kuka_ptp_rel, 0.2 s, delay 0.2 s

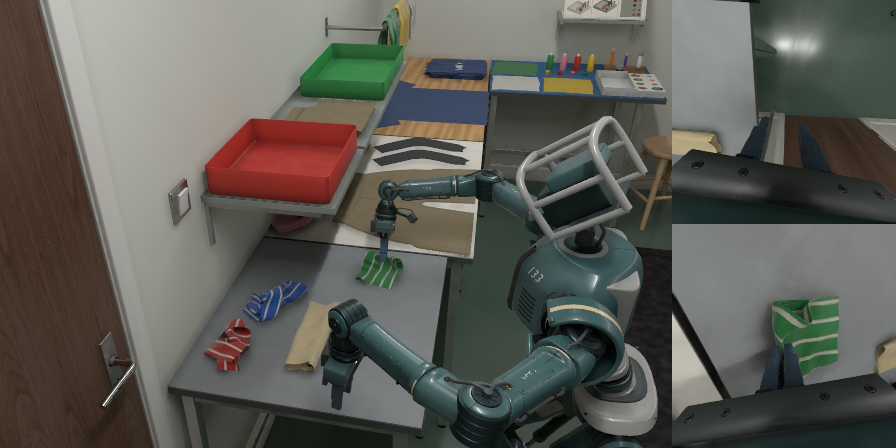R joints 82 58 -87 69 -71 82 -172, 525 -367 30, 0 38 -93, -1 93 38, 4. L joints 107 59 -99 95 -83 90 -153, 492 320 140, 9 -1 -100, 17 99 0, 40. Torso joints 296. Base. Camera 259 1213 1095, 22 -83 -51, -97 -24 -3

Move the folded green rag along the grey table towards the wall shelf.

R: PTP_REL {A1 -0.50, A2 -0.08, A3 0.72, A4 -0.19, A5 -0.21, A6 0.29, A7 -0.10}
R: GRIP(0.0)
L: PTP_REL {A1 0.03, A2 -0.03, A3 -0.01, A4 0.06, A5 -0.01, A6 0.01, A7 0.08}
